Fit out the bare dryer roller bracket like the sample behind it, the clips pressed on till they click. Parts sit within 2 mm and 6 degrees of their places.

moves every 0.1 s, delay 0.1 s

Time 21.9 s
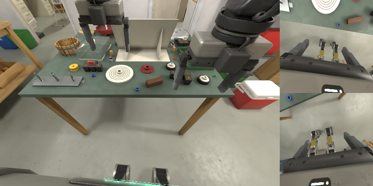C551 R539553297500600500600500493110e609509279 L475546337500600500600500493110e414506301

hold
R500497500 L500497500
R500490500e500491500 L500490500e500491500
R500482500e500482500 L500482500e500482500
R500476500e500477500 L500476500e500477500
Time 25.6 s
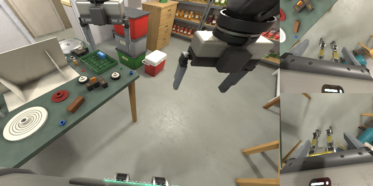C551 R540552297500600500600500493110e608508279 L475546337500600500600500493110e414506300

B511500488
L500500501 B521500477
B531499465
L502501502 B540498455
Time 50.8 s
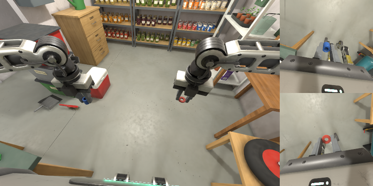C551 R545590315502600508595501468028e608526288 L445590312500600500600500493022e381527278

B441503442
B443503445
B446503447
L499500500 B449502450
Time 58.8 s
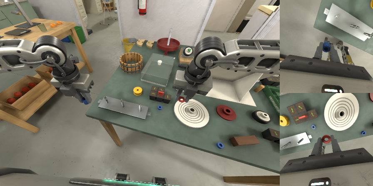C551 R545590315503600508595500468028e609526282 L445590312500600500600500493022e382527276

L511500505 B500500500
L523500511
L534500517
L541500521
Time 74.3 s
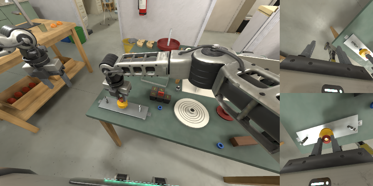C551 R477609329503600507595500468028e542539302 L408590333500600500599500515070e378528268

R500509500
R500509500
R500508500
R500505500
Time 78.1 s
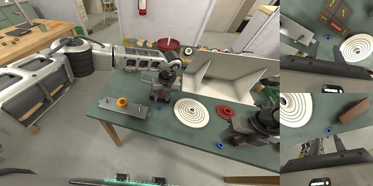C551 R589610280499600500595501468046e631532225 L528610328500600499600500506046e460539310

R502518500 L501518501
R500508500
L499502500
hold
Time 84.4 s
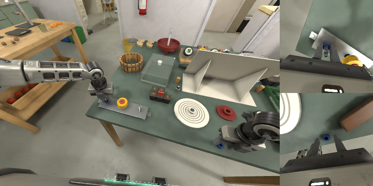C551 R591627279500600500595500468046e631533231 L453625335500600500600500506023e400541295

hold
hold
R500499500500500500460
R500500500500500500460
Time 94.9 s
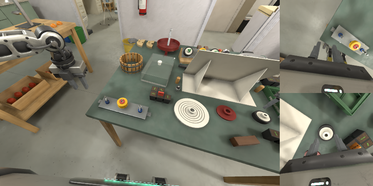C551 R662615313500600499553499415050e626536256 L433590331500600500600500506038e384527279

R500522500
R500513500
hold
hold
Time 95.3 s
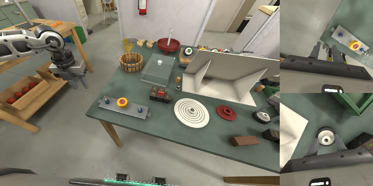C551 R662623313500600499552499415050e624540259 L433590331500600500600500506038e384527279

R500499500500500500460
R500500500500500500460
R500500500500500500462
hold
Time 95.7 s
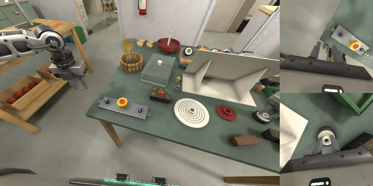C551 R662623313500600500552500415027e624540259 L433590331500600500600500506038e384527279

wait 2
R500486500
R500470500
R500455500
R498448500
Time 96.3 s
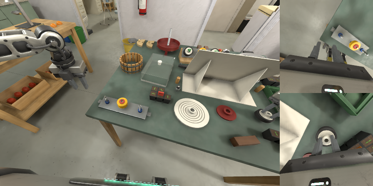C551 R662617313500600500553499415027e626537257 L433590331500600500600500506038e384527278

R491447500
R480453501
R464469502
R451487503
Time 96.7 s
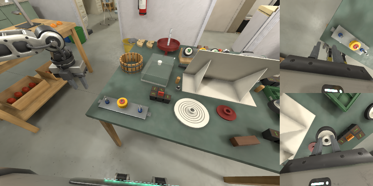C551 R658596314500600500552500415027e629530249 L433590331500600500600500506038e384527279

R445497503
R443500503
R443500503
R443500504e499496505 Le501500500
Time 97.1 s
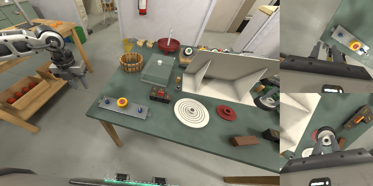C551 R636592315501600500552499415027e630529243 L433590331500600500600500506038e384527279

R443501504e498496509
R443501504e497497513
R444500503e496497516
R444499503
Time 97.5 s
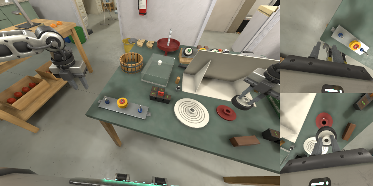C551 R611593316501600500553499415027e629528247 L433590331500600500600500506038e384527279

R443500503
R443500503
R444500504
R444500503e485495532
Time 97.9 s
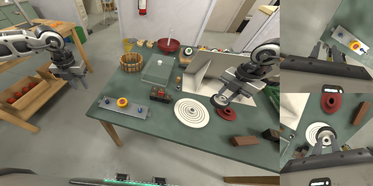C551 R587592317501600500553499415027e626527258 L433590331500600500600500506038e384527279

R444500503e480495536
R444499503e476495537
R444500503
R444500503
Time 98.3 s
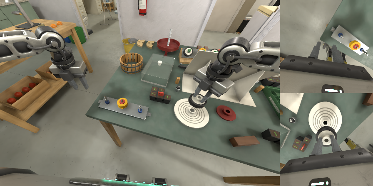C551 R563593318501600499552499415027e617525273 L433590331500600500600500506038e384527279

R444499504
R444500503
R444500503
R444500503e457500528
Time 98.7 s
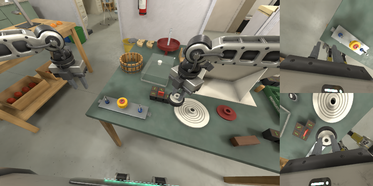C551 R538592320501600499552499415027e602525289 L433589331500600500600500506038e384527279

R444499504e453497525
R444500503
R447505503
R454510503
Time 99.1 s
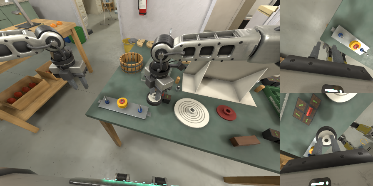C551 R514592321501600499552499415027e581524300 L433590331500600500600500506038e384527279

R472515502
R489517501
R499511500
R501504499
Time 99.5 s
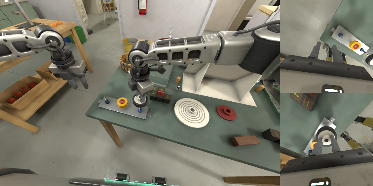C551 R501598322500600500552499415027e569528303 L433590331500600500600500506038e384527279

hold
hold
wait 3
R500507501
R500515501
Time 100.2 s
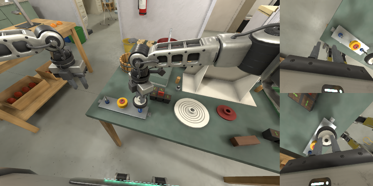C551 R501599321500600500552500415027e569529303 L433590331500600500600500506038e384527279

R500516501
R500512500
R500511500
R500514500
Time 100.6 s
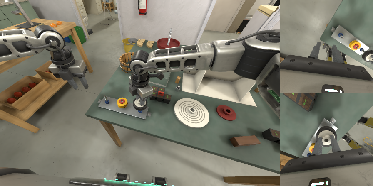C551 R501605322500600500553499415027e568532303 L433590331500600500600500506038e384527279

R500519500
R500522500
R500520500
R500515500
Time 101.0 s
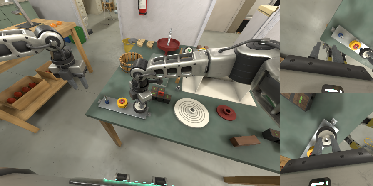C551 R501613322500600499553499415027e567537303 L433590331500600500600500506038e384527279

R500508500
hold
hold
R500501500500500500515
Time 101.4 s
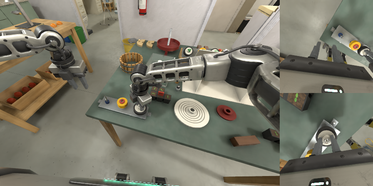C551 R501617322500600500553500415027e567539303 L433590331500600500600500506038e384527279

hold
hold
hold
R500493500
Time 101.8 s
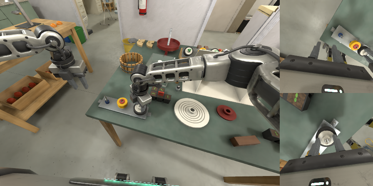C551 R501617322500600500553500415042e567539303 L433590331500600500600500506038e384527279

R500481500
R505469500
R513461499
R524463498
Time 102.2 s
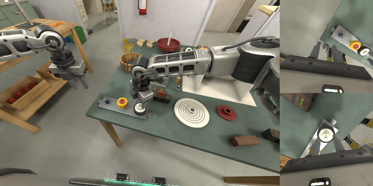C551 R502608322500600500552500415042e568535303 L433590331500600500600500506038e384527279

R537472497
R545481497
R548484496
R548486496e542487479
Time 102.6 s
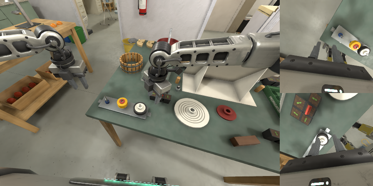C551 R519596320500600500553500415042e583527299 L433590331500600500600500506038e384527279

R548486496
R542488497
R533491497
R520494498
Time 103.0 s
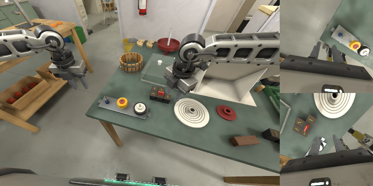C551 R538591319500600500553500415042e600523289 L433590331500600500600500506038e384527279

R508497499
hold
R500500501
hold
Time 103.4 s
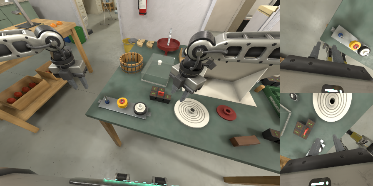C551 R541589319500600500553500415042e605523286 L433590331500600500600500506038e384527279

B499500498
B495500492
B490500482
B484500472
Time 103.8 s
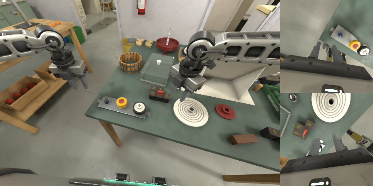C551 R541589319500600499553499415042e604522287 L433590331500600500600500506038e383527278

R501500499 L501499500 B479501463
R501500499 B474501454
B469502446
B465502439
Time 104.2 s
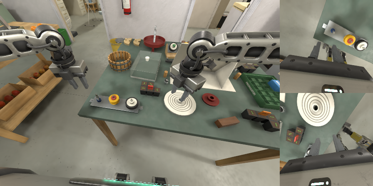C551 R541589319500600500553499415042e603523290 L433590331500600500600500505038e383527278

L501500499 B462502434
R500500499 B459502429
L501500500500501500500 B457503424
B455504421
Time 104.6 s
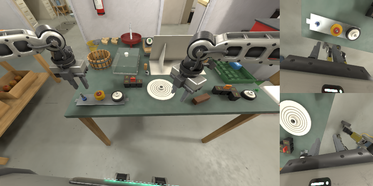C551 R541590319500600500553500415042e603523291 L433590331500600500600500505038e382527278

R500500500 B454504419
B454503418
B455503419
B455504421
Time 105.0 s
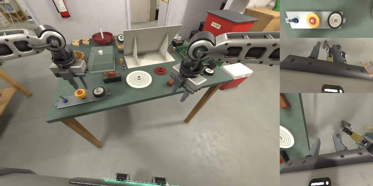C551 R542590319500600500553500415042e603523292 L433590331500600500600500505038e382527278

B456504423
B459503427
B462502432
B465502439
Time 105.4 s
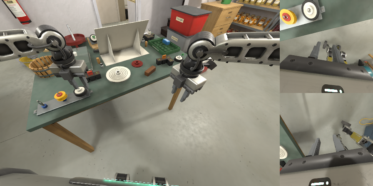C551 R542590319500600500553500415042e603523291 L433589331500600500600500505038e383527278

L499500500 B469501445
B473501453
B478501461
R499500501 B483501470
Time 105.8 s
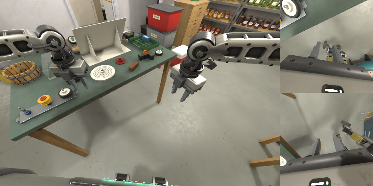C551 R542590319500600500553500415042e604523289 L433589331500600500600500505038e383527279

L499501500 B489500480
L499501500 B494500489
R499500501 L499500500500499500500 B501500494
L499500500 B509500490
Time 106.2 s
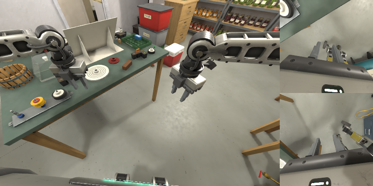C551 R541589319500600500553500415042e604523287 L433589331500600500600500505038e384527279

B519499479
R502501501 L501501502 B529499465
B538499454
B545498445
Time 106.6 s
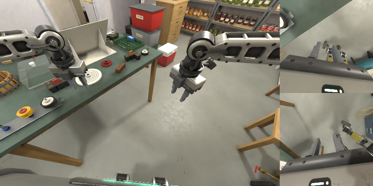C550 R541589319500600500552500415042e603523286 L433589331500600500600500506038e383527275

L501500501 B552497437
B558496431
L502500501500501500500 B562496426
R501501500 B564495423
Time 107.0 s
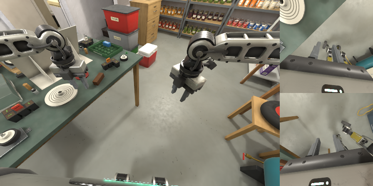C551 R542589319500600500552500415042e603523286 L433589331500600500600500505038e382527272

B565495421
B564495422
B562496425
B558496430
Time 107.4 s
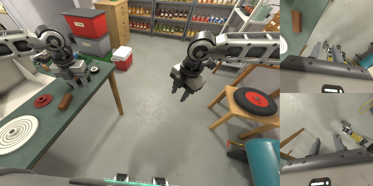C551 R542590318500600500552500415042e603523285 L433590331500600500600500505038e382527272

B553497436
B546497444
B539498453
R499499499 L499499499 B530499463
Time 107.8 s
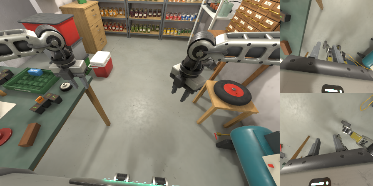C551 R542590318500600499553499415042e603523285 L433590331500600500600500505038e383527274

B521500475
B511500487
R499499500 L498500498500499500500 B504500498
B503500507
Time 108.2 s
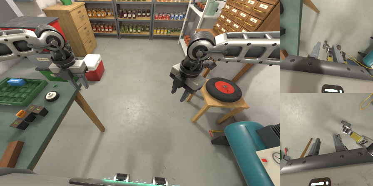C551 R541590319500600499553499415042e604523286 L433589331500600500600500505038e384527278

B506500516
B511500524
R499501501 B515500532
L499500500 B519501540
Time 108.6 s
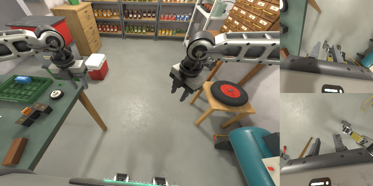C551 R541589319500600500553500415042e605523284 L433590331500600500600500506038e384527279

B522501547
B525501553
B528501559
L500500500 B530502565
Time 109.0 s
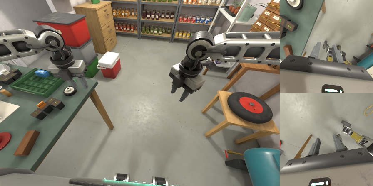C551 R541589319500600500553500415042e605523283 L432589331500600500600500506038e385527280

B532502570
R499500500500499500500 B534503575
B536503578
B537503580
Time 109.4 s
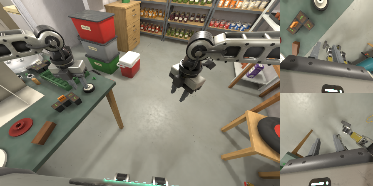C551 R541590319500600500553500415042e606523281 L432589331500600500600500506038e385527280

B538503582
B538503584
B538503584
B538503583
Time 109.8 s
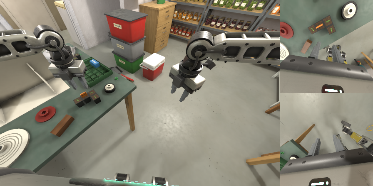C551 R541590319500600499553499415042e606523281 L432589331500600500600500506038e385527280

B537503581
B536502578
B535502575
B533502572
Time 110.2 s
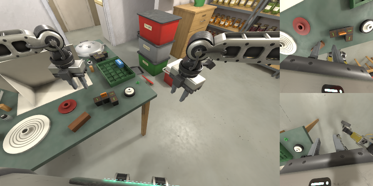C551 R541590319500600499553499415042e606523282 L432590331500600500600500506038e385527280

B531502568
B528502562
B526502556
B523501549
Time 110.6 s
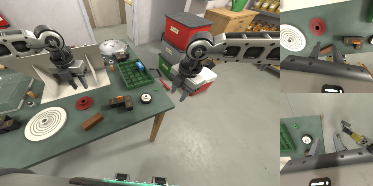C551 R541590319500600499553499415042e605523283 L432590331500600500600500506038e385527279

B519500543
B516500535
B512500527
L501500500 B509500519
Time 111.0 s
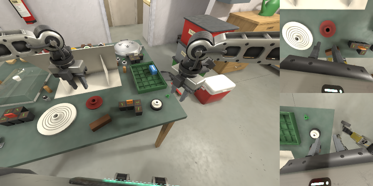C551 R541590319500600499553499415042e605523285 L432589331500600500600500506038e384527279

R501500500 B505500511
R501499499500501500500
R501500499
hold
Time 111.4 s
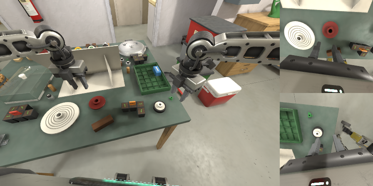C551 R541589319500600499553499415042e604523286 L433590331500600500600500506038e384527278

L500500501
hold
hold
hold
R503506512500500500497
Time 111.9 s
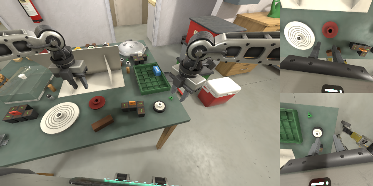C551 R541590319500600499553499415042e604523286 L433590331500600500600500505038e384527279

R507512525
R510518536
R512522543
R513527544
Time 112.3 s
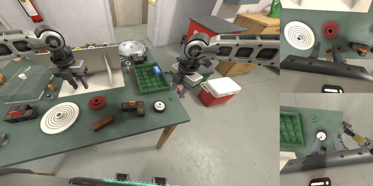C551 R544594328500600499552499415039e602526288 L433590331500600500600500505038e384527279

R512532540501500500500
R508538528
R504542516
R502535507
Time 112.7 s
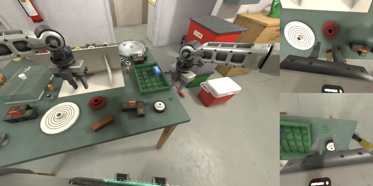C551 R548608344500600499552499415039e595534293 L433590331500600500600500506038e384527279

R500523502
R500511500
hold
hold
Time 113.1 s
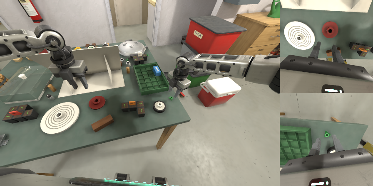C551 R549619346500600500553500415039e592539294 L433589331500600500600500506038e384527279

hold
hold
R499510499
R499520498
R499524498
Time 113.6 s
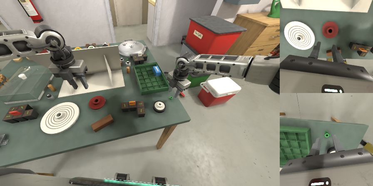C551 R549620346500600500552500415039e592540294 L433589331500600500600500506038e384527279

R500519499
R500511499
R500504500
hold
